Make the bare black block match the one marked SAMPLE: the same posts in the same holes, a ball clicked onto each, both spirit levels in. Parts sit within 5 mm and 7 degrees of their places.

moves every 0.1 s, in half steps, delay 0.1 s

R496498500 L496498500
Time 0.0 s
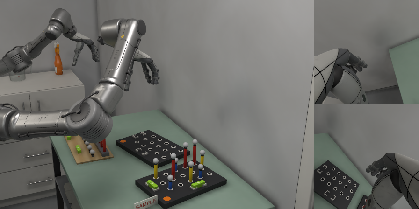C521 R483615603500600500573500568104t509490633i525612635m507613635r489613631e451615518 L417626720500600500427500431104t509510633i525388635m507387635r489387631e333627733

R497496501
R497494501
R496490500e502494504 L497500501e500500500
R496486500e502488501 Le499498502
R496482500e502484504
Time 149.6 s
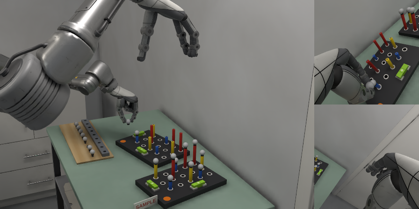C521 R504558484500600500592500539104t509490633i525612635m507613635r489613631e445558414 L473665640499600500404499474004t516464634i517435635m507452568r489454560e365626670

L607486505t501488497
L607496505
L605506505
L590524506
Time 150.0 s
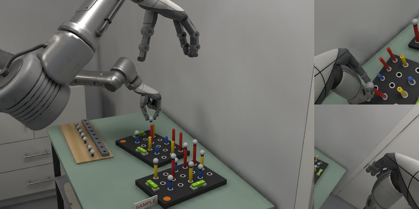C521 R504558483500600500592500539104t509490633i525612635m507613635r489613631e445558414 L493663641499600499404499473005t516464634i517435635m507452568r489453560e385623662

L570546505502498497500
L542554504e535510458
L517546503e516512474
L499530502
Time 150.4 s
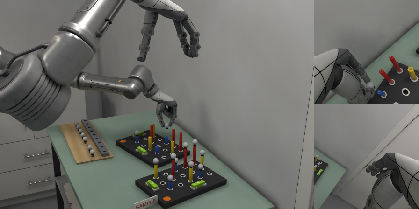C521 R504558483500600500592500539104t509490633i525612635m507613635r489613631e445558414 L510672642499600500404499472005t516464634i517435635m507452568r489453560e397622651

hold
hold
hold
hold
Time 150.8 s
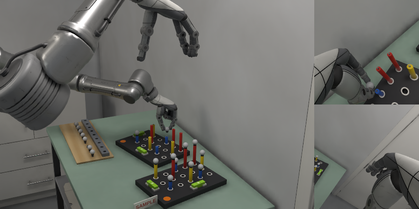C521 R504558483500600500592500539104t509490633i525612635m507613635r489613631e444557414 L510675641500600500404500472005t516464634i517435635m507452568r489453560e397624650

L496510502
L495520501
L496520500
L497514501
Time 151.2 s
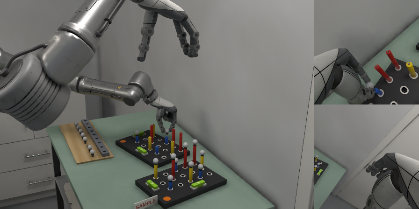C521 R504558483500600500592500539104t509490633i525612635m507613635r489613631e445557414 L510678642500600500404500472005t516464634i517435635m507452568r489453560e397625649

L497510501
L496508500
L496508500
L497510501
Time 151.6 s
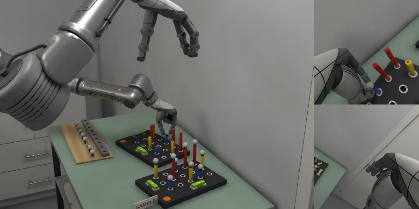C521 R504558483500600500592500539104t509490633i525612635m507613635r489613631e445557414 L510680642500600500404500472005t516464634i517434635m507452568r489453560e397626648

L497512501
L497514501
hold
hold
